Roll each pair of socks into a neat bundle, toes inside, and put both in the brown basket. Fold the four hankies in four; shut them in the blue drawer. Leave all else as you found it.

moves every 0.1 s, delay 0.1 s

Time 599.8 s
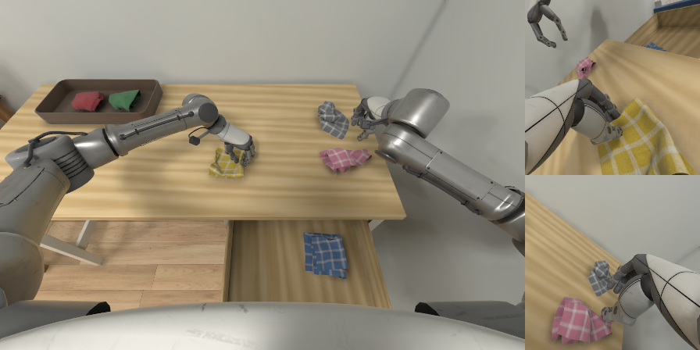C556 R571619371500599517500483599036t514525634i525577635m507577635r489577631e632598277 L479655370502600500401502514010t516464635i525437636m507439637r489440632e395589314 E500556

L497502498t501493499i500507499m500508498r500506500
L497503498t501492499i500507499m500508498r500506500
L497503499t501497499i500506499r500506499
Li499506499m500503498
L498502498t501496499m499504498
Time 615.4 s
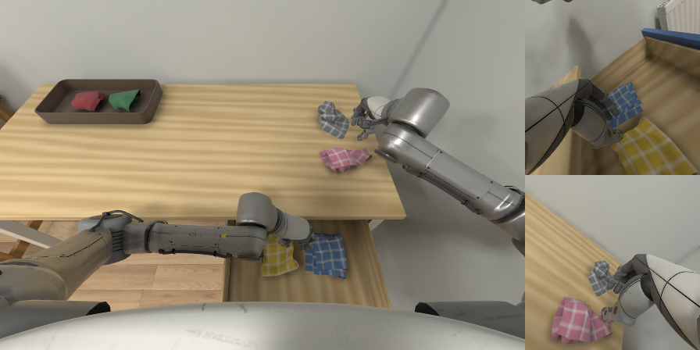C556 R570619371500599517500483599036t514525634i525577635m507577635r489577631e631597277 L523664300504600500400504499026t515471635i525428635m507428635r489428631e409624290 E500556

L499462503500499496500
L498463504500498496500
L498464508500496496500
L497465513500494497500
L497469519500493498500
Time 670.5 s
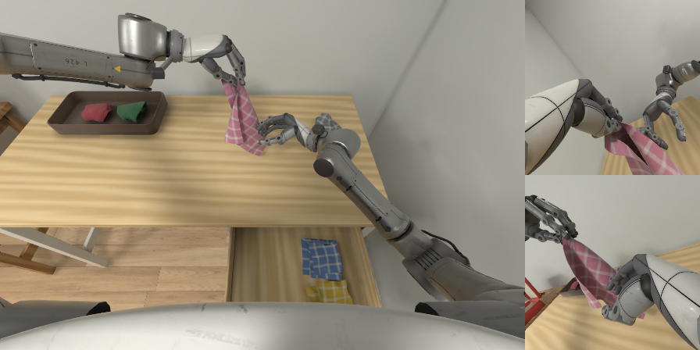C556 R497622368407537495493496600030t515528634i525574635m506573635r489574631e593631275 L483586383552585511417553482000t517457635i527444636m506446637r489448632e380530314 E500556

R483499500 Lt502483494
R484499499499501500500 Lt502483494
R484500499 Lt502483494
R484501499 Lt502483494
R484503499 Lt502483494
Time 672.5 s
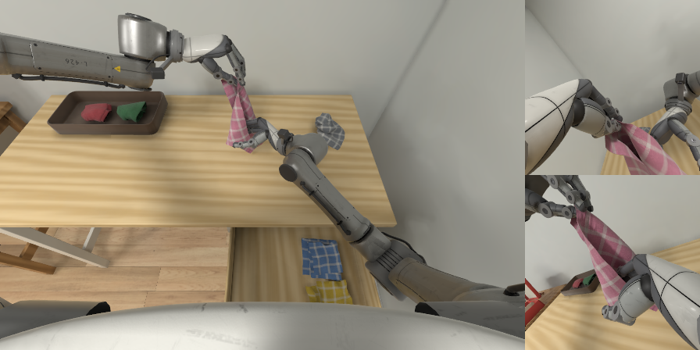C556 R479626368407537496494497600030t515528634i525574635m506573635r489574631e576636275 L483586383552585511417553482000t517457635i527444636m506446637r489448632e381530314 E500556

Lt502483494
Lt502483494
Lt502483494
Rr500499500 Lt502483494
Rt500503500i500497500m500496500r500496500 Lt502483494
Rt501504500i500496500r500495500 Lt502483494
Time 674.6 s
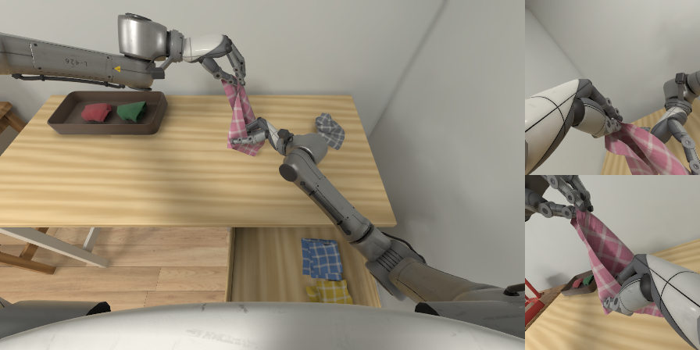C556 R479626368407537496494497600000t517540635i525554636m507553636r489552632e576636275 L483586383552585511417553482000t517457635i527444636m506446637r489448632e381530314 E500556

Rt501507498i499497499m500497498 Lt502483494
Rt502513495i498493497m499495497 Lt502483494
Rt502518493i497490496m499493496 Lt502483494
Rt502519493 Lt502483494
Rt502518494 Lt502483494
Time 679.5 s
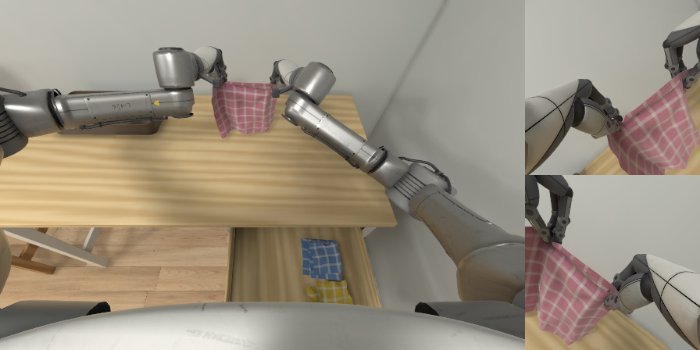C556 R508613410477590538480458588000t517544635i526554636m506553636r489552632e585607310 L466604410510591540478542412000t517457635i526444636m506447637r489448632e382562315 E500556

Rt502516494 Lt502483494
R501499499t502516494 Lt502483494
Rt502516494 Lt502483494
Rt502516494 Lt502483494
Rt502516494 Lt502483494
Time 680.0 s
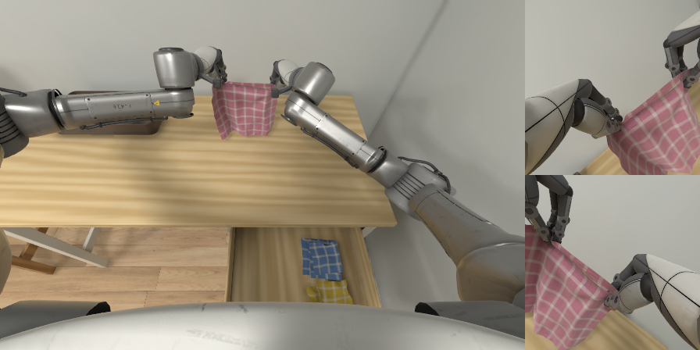C556 R508612410477590538480458588000t517544635i526554636m506553636r489552632e585607310 L466604410510591541478542412000t517457635i526444636m506447637r489448632e382563315 E500556

Rt502516494 Lt502483494
Rt502516494 Lt502483494
Rt502516494 Lt502483494
Rt502516494 Lt502483494
Rt502516494 Lt502483494
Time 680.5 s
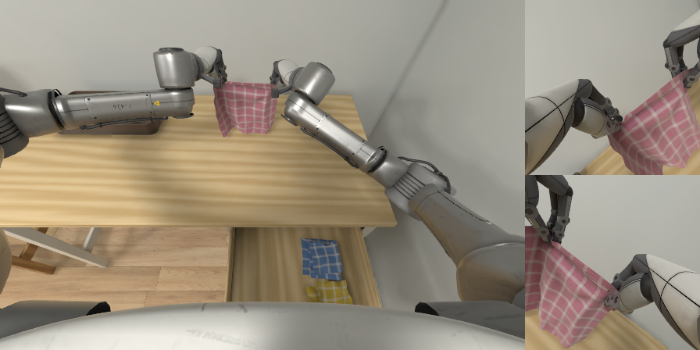C556 R508612410477590538480458588000t517544635i526554636m506553636r489552632e585607310 L466604410510591541478542412000t517457635i526444636m506447637r489448632e382563315 E500556

Rt502516494 Lt502483494
Rt502516494 Lt502483494
Rt502516494 Lt502483494
Rt502516494 Lt502483494
Rt502516494 Lt502483494
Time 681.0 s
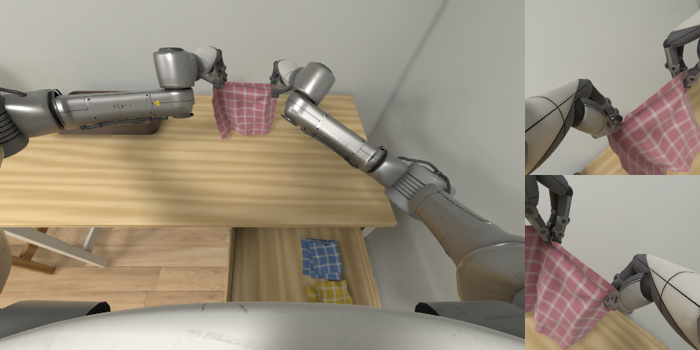C556 R508612410477590538481458588000t517544635i526554636m506553636r489552632e585607310 L466604410510591541478542412000t517457635i526444636m506447637r489448632e382563315 E500556

Rt502516494 Lt502483494
Rt502516494 Lt502483494
Rt502516494 Lt502483494
Rt502516494 Lt502483494
Rt502516494 Lt502483494
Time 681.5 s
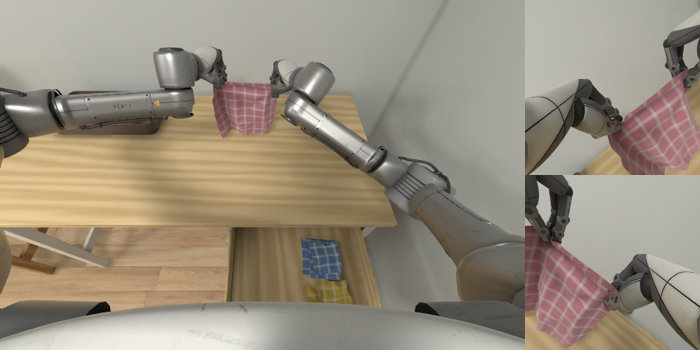C556 R508612410477590538481458588000t517544635i526554636m506553636r489552632e585607310 L466604410510591541478542412000t517457635i526444636m506447637r489448632e382563315 E500556

Rt502516494 Lt502483494
Rt502516494 Lt502483494
Rt502516494 Lt502483494
Rt502516494 Lt502483494
Rt502516494 Lt502483494
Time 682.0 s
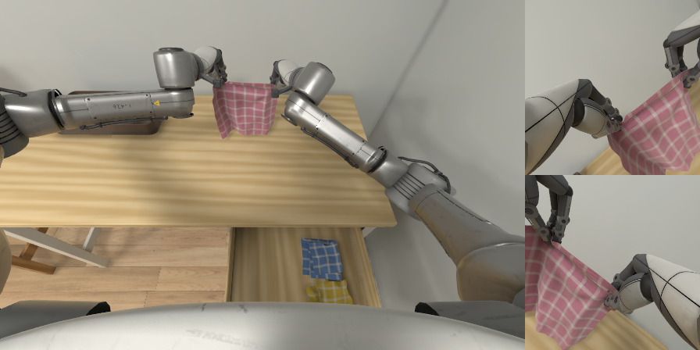C556 R508612410477590538481458588000t517544635i526554636m506553636r489552632e585607310 L466604410510591541478542412000t517457635i526444636m506447637r489448632e382563315 E500556

Rt502516494 Lt502483494
Rt502516494 Lt502483494
Rt502516494 Lt502483494
Rt502516494 Lt502483494
R501499500t502516494 L501499500500502501500t502483494
R500500501499500500500t502516494 L500499502499505501500t502483494
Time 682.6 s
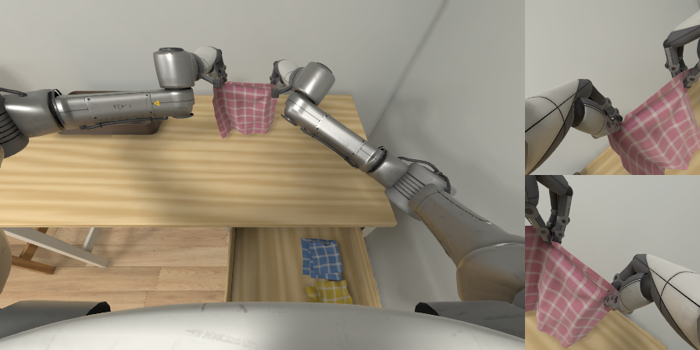C556 R508612410477590538481458588000t517544635i526554636m506553636r489552632e585607310 L466604410510591541477542412000t517457635i526444636m506447637r489448632e382562315 E500556

R500501503498500499500t502516494 L500500503498508501500t502483494
R500501503498501498500t502516494 L500501503497511502500t502483494
R500502502t502516494 L500502503496513502500t502483494
R501503502499501499500t502516494 L500502503496513502500t502483494
R501504501498500498500t502516494 L500503502496513502500t502483494
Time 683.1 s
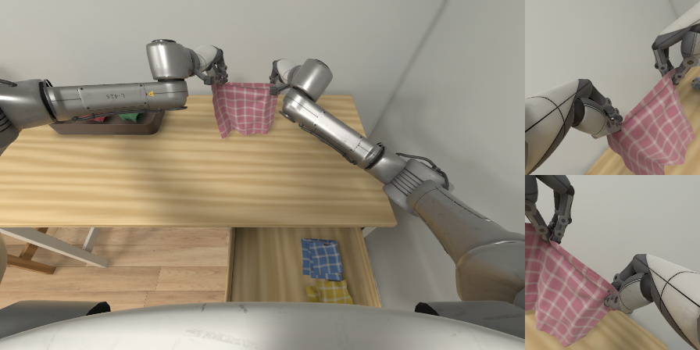C556 R508614412479591536481460590000t517544635i526554636m506553636r489552632e584605311 L466605412514593533460536416000t517457635i526444636m506447637r489448632e382555316 E500556

R501505500498500498500t502516494 L500504501496514502500t502483494
R501505500498501499500t502516494 L500505500496513502500t502483494
R501505500498501499500t502516494 L501506500496513502500t502483494
R501506499499501498500t502516494 L501507499496513502500t502483494
R501508498499501498500t502516494 L501507498497513502500t502483494
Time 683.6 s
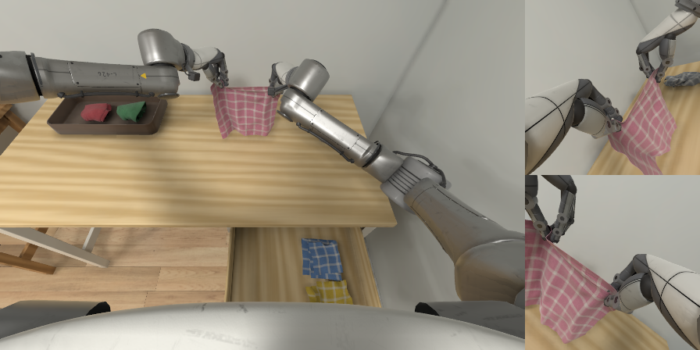C556 R508617413483593532481465591000t517544635i526554636m506553636r489552632e582605312 L466609413518596523439529427000t517457635i527444636m506446637r489448632e386540319 E500556

R501509492499501499500t502516494 L500508491498511502500t502483494
R501510484499502500500t502516494 L499509483499507501500t502483494
R500510479t502516494 L500511476500506500500t502483494
R499510478500501500500t502516494e504511489 L499512474500505500500t502483494
R500511479500501500500t502516494e504510489 L500513475499504500500t502483494
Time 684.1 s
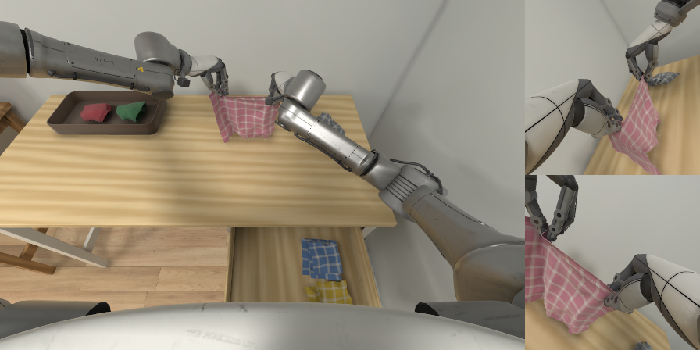C556 R508623406484594532483466592000t517544635i527554636m506553636r489552632e583610307 L465614406520596518427527437000t517457635i527444636m506446637r489448632e386535319 E500556

R501511480500501500500t502516494e503511489 L502514476499504500500t502483494
R502512481500502500500t502516494e502512488 L503513477t502483494
R501512480t502516494 L502514476t502483494
R500513479500501500500t502516494 L500514477t502483494
R500513480t502516494 L500513478t502483494
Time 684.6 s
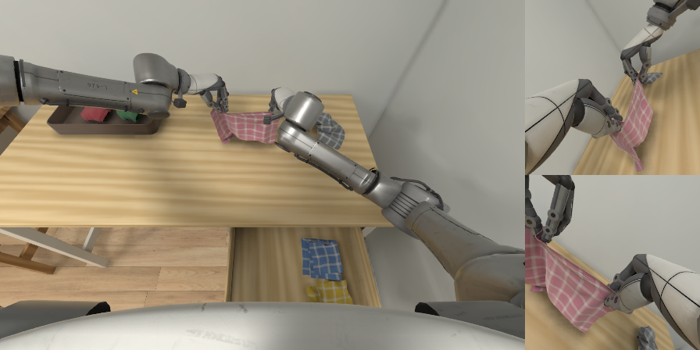C556 R508630396485594532485466593000t517544635i527554636m506553636r489552632e585617300 L465622394521596516424526440000t517457635i527444636m506446637r489448632e378546313 E500556

R500513481500501500500t502516494 L500513478t502483494
R501513481t502516494 L501514479t502483494
R501511483500501500500t502516494 L501512482t502483494
R501508488t502516494 L501508487t502483494
R501505493t502516494 L501504492t502483494
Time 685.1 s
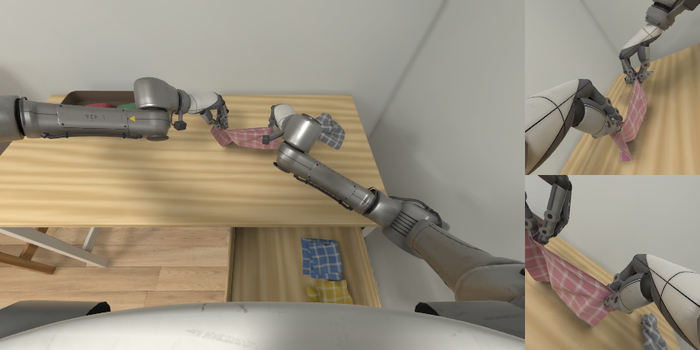C556 R508637386486593533487466593000t517544635i527554636m506553636r489552632e585623292 L466629384521596516424526440000t517457635i527444636m506446637r489448632e372557307 E500556

Rt502516494 Lt502483494
Rt502516494 Lt502483494
Rt502516494 Lt502483494
Rt502516494 L501499499501500501500t502483494
Rt502516494 Lt502483494
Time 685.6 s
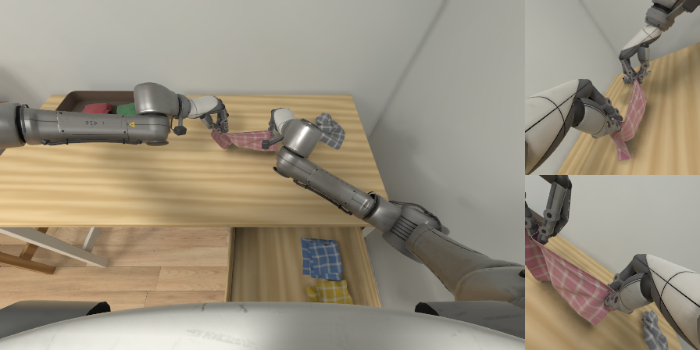C556 R508638385486594533487466593000t517544635i527554636m506553636r489552632e585624292 L466630383520597517424526440000t517457635i527444636m506446637r489448632e372558307 E500556

R501501496t502516494 L501502496500500500500t502483494
R501504494499501500500t502516494 L501505492t502483494
R501509491498501499500t502516494 L501509488499499501500t502483494
R501512488t502516494e501503495 L500513485t502483494
R501513486499501499500t502516494e502504493 L500515484500499501500t502483494
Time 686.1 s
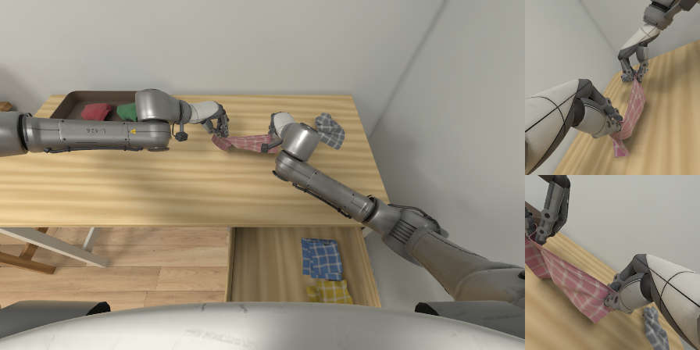C556 R508641382487594531487468594000t517544635i527554636m506553636r489552632e586625290 L466634379519597516425525439000t517457635i527444636m506446637r489448632e371563305 E500556

R501512486498501499500t502516494 L501515483500498501500t502483494
R501513485498501499500t502516494 L501514483499498501500t502483494
R501512486498501499500t502516494 L501514483499499501500t502483494
R501512486498501499500t502516494 L501514482499499501500t502483494
R501512485498501499500t502516494 L501514482t502483494
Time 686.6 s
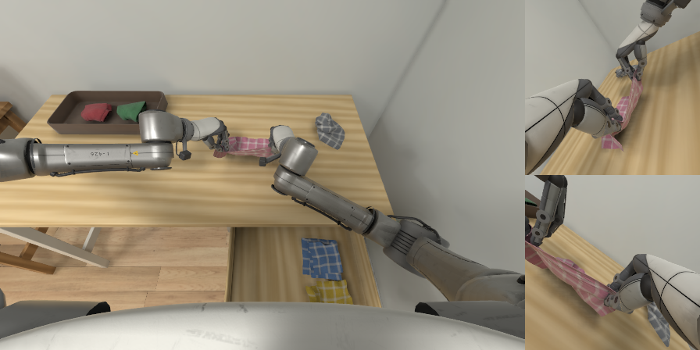C556 R509649375490596528489471595000t517544635i527554636m506553636r489552632e586629284 L466643370517597515426523437000t517456635i527444636m506446637r489448632e369573299 E500556

R501512485498501499500t502516494 L501514483500499501500t502483494
R500511485498501499500t502516494 L500514482499498502500t502483494
R500511485498501499500t502516494 L500513482499498502500t502483494
R501511484498501499500t502516494 L501513482499498501500t502483494i496511496
R501510484497501498500t502516494 L501513481499498501500t502483494e500512492
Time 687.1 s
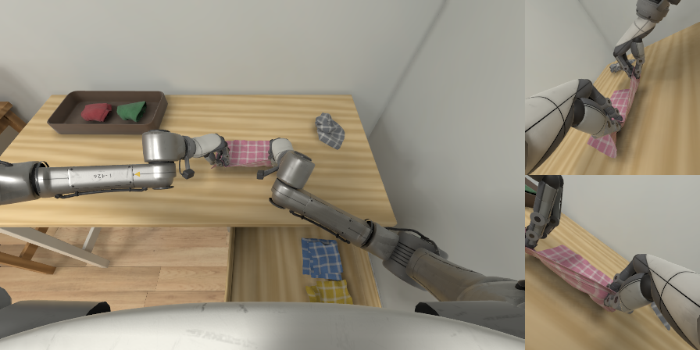C556 R509655367492597525490475596000t517544635i527554636m506553636r489552632e585632278 L466651361515598514428520434000t517456635i526444636m506446637r489448632e368582293 E500556

R501510484497501498500t502516494 L501513481499498501500t502483494
R500511484497501498500t502516494e501502495 L501513482499497501500t502483494
R500510485497500498500t502516494e501502496 L501513481499497502500t502483494
R501509485497500498500t502516494e499503494 L501512481499497502500t502483494
R501509483497501499500t502516494e498504493 L501512481498498501500t502483494
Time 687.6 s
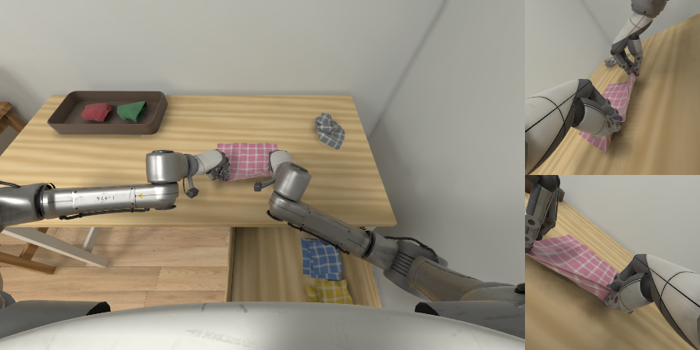C556 R508661358496598519490481598000t517544635i527554636m506553636r489552632e585634274 L466658351511599513431517430000t517457635i526444636m506446637r489448632e367589287 E500556

R500508483497501499500t502516494 L501511481498498501500t502483494
R500508484497501498500t502516494 L501511481499497502500t502483494
R500507487497500498500t502516494 L501509484t502483494
R501506489498500499500t502516494 L500507488499499501500t502483494
R501503493t502516494 L500504493499499501500t502483494
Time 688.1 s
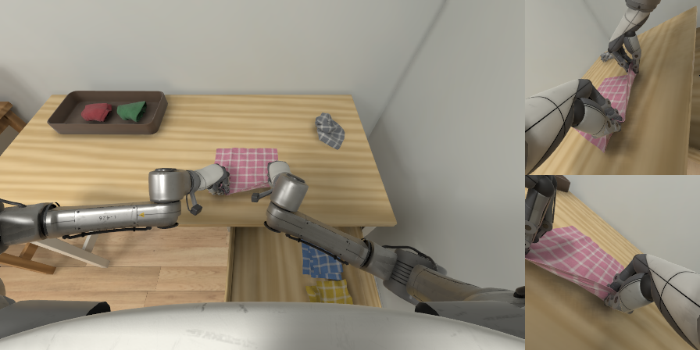C556 R508666351499599514491486599000t517544635i527554636m506553636r489552632e584636270 L466664343509599511433514427000t517456635i526444636m506446637r489448632e368595282 E500556

R501500497499500500500t502516494 Lt502483494
Rt502516494 Lt502483494
Rt502516494 Lt502483494
Rt502516494i496490496 Lt502483494
Rt501510496i497495498m500499498r500504500 Lt501489495i498507497m500502497r500496500
Rt499496499i500510502m500511500r500512501 Lt499503498i499494499m500490499r500488501
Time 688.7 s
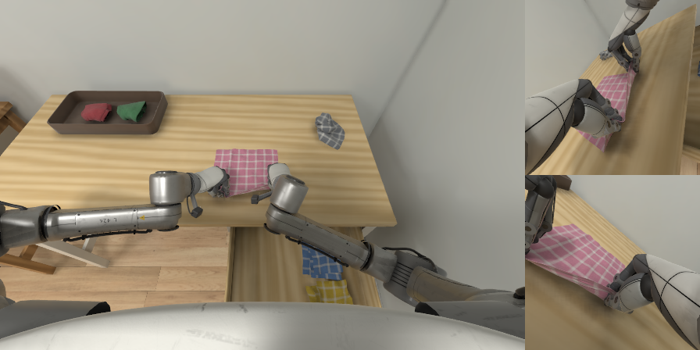C556 R508666350499599513491487599000t517544635i526554636m506553636r489552632e584636270 L466664342509599511434514426000t517456635i526444636m506446637r489448632e368596281 E500556

Rt497485500i500517501m500519500r500517501 Lt498515499i500486500m500482499r500476502
Rt497482500i500519500m500516500r500520501 Lt497518500i499484499r500484500
Ri499516499m500513499r500512499 Li500486500m500488500r500491498
Ri499506499m500506500r500507499 Lt499506500i500493499r500496498
Rt500498500 Li500498500
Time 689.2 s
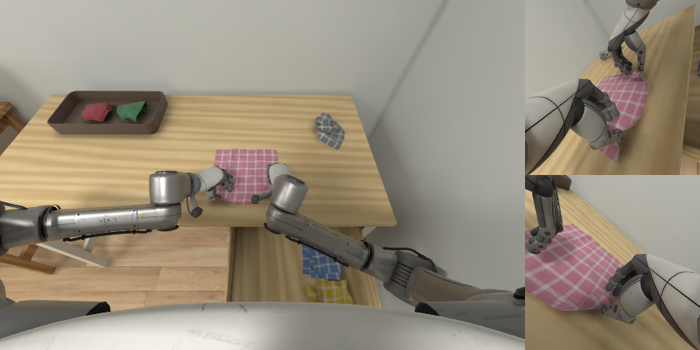C556 R508666350499599513491487599031t515527634i525576636m506573635r489574632e584636270 L466664342509599510434513426030t515473634i525426636m506427636r489428631e368595281 E500556

Ri500498499
hold
hold
hold
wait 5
R501499496502500500500 L500499496501499499500
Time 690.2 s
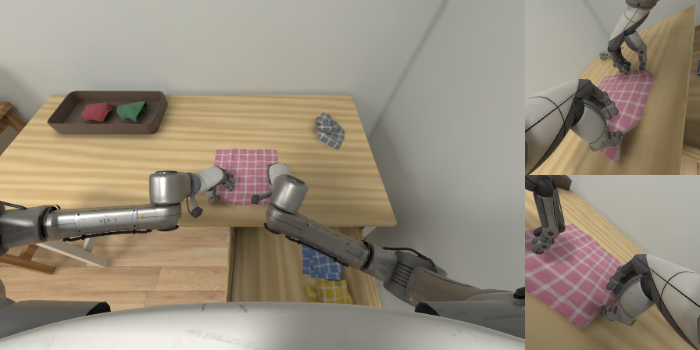C556 R508666350499599513491487599032t515526634i525574635m506575635r489575632e584636270 L466664342509599510434514426032t515474634i525425636m506426636r489425631e368595281 E500556

R500499492503500501500 L500500492501498499500
R500499486505500501500 L499501487502496498500
R501499482506500501500 L498500484503495498500
R501499480507501500500e506503482 L498501483503495498500
R501499480507500500500 L498500484503495498500
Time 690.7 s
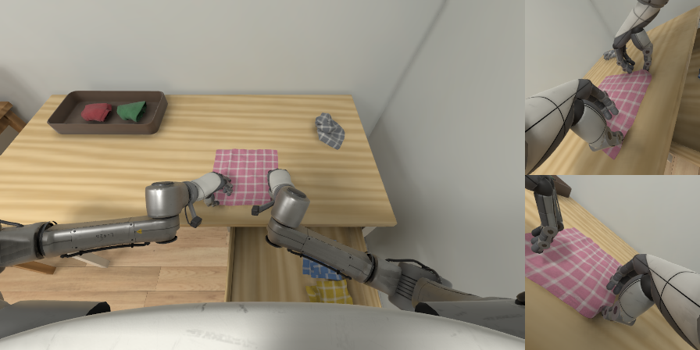C556 R508666343498597523492477597032t515526634i525574635m506575635r489575632e586638262 L465665336511598515439519423032t515474634i525425636m506425636r489425631e366601272 E500556

R501499481505500501500 L498500486502495498500
R501499481503500501500 L498500488501495499500
R500499481502500500500 L498498489500495500500
R500498482502500500500 L498497489500495500500e499503492
R501497482 L498495490500494500500
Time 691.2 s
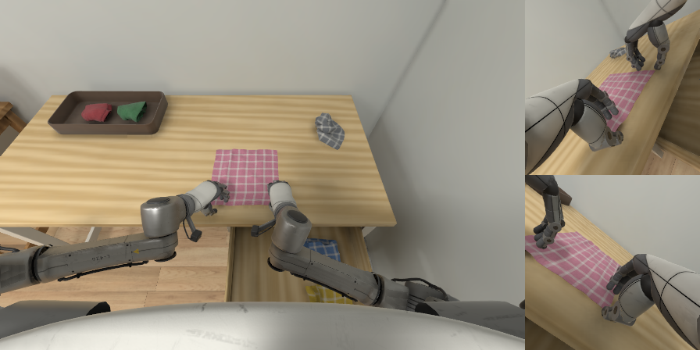C556 R508665334497596529492471595032t515526634i525574635m506575635r489575632e588639253 L463664330512598518448521418032t515474634i525425636m506425636r489425631e366605263 E500556

R501496482501500500500 L497494490500493500500
R501491488499500500500e501500498 L497490493499492501500
R501486496497500500500e499499508 L496486498497490502500
R501483502496500500500 L496484503497491502500
R501482505496500500500 L497484505498493501500
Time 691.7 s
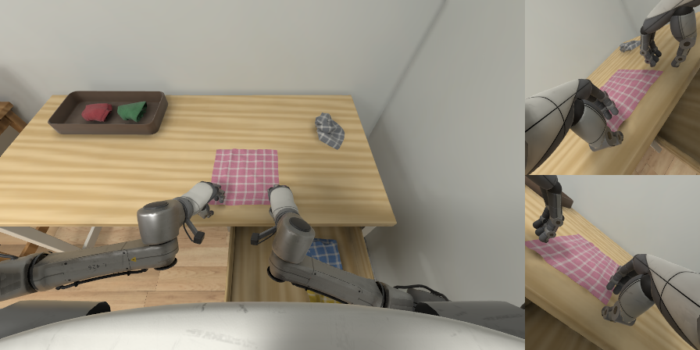C556 R508659330497596527492473596032t515526634i525574635m506575635r489575632e588640253 L461658328507598516461518410032t515474634i525425636m506426636r489425631e366607262 E500556

R501482505496500499500 L498484505498494501500
R500482505497500499500 L499484505498495501500
R500485505497500500500 L500487504499496501500
R501490504 L500491503499497501500
R501494503 L500494502
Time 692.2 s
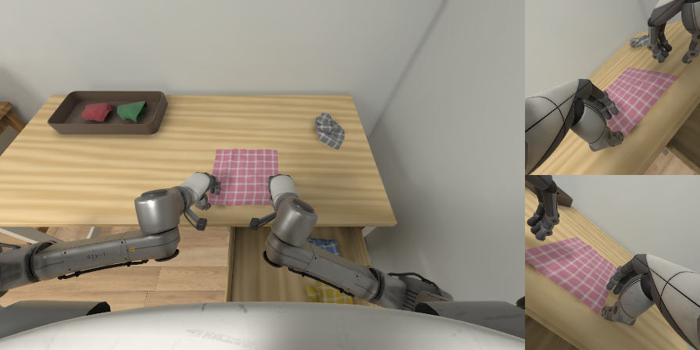C556 R508652332498598521492479597032t515526634i525574635m506575635r489575632e584639258 L460652331505599513469514406032t515474634i525425636m506425636r489425631e368606266 E500556

hold
hold
hold
R501499505499500500500 L501500506500499500500
R501499513e499496515 L501500514499498500500
R501500522498500500500 L501499522499497501500
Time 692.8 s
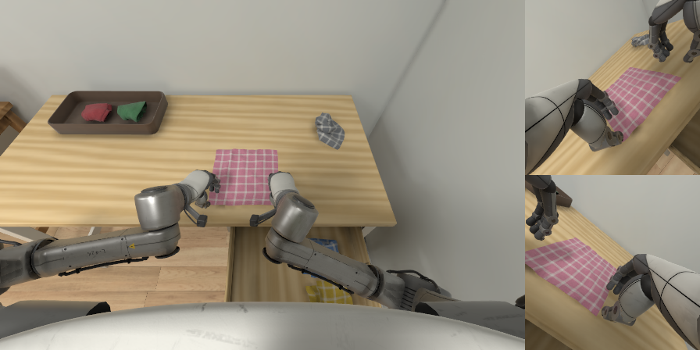C555 R508651335498598520492480598032t515526634i525574635m506575635r489575632e584639262 L460651333505599513470514406032t515474634i525425636m506426636r489425631e368606269 E500556

R501500528497500500500 L500499529499497501500e507495523
R501500529497500500500 L500500531498497501500
R501500529497500499500 L499500531498496501500
R501500529497500499500 L500500530499496500500
R501500529498500500500e496490524 L500500529499496500500
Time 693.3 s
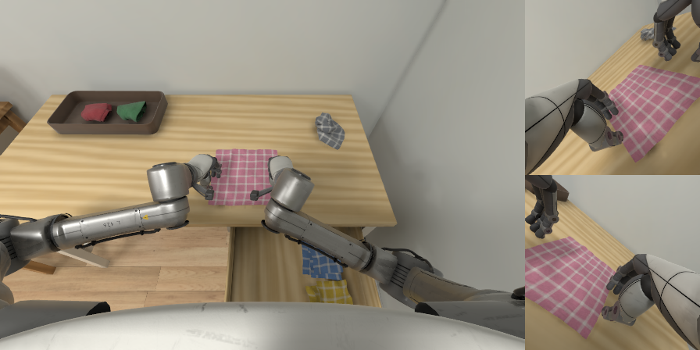C556 R508652349499599514492486599032t515526634i525574635m506575635r489575632e581635274 L459652349502600509476510403032t515474634i525425636m506425636r489425631e373604280 E500556

R501500530498500500500 L500501530499496501500
R501501530497500500500 L500501531499497501500
R501502530497500500500 L500502531498497501500e512495521
R500502530498500500500 L500502530498496500500e513495521
R501502530498500500500 L500502530499496500500e513497519
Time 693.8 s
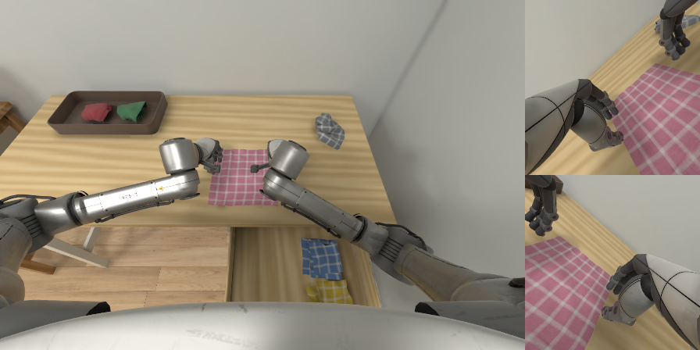C556 R508653366500600508491492599032t515526634i525574635m506575635r489575632e577630286 L459653366501600506483506402032t515474634i525425636m506425636r489425631e379603290 E500556

R501503529498500500500 L500503529499497501500e514498518
R501506529498500500500 L500506529499497501500e515499517
R500508529 L500508529499497500500
R500510528499500500500 L500510528500497500500
R500513526498500500500 L500513526500497500500
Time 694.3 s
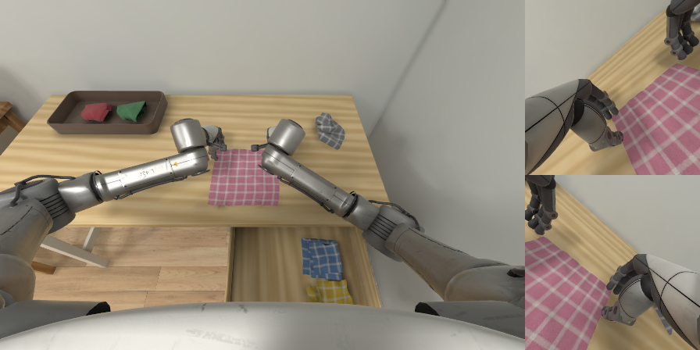C556 R508657383500600503491497600032t515526634i525574635m506575635r489575632e572624296 L458657382500600502489502401032t515474634i525425636m506425636r489425631e388602299 E500556

R501519521 L500518521500498500500
R501523514500500500500 L500523515499499500500
R500520507 L501521507500499501500
R500515502 L500515502
R501508499 L501508499
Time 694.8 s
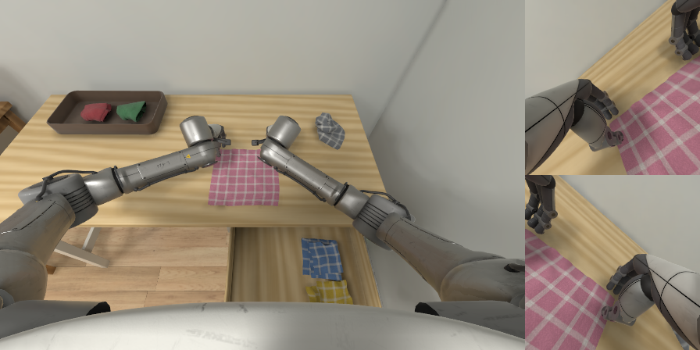C556 R508668391500600501491499600032t515526634i525574635m506575635r489575632e568623298 L458668391500600501492501400032t515474634i525425636m506425636r489425631e395606301 E500556

hold
hold
hold
L500500499
R501500499 L500501499
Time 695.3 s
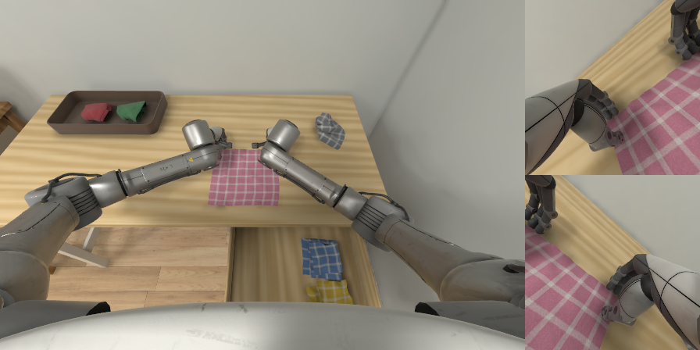C556 R508669392500600501491499600032t515526634i525574635m506575635r489575632e568623298 L458669392499600501492501400032t515474634i525425636m506425636r489425631e395606301 E500556

R501501499 L500502499
L501502499
R500500499 L501502499
R500500499 L501502499
R500501499 L501503499
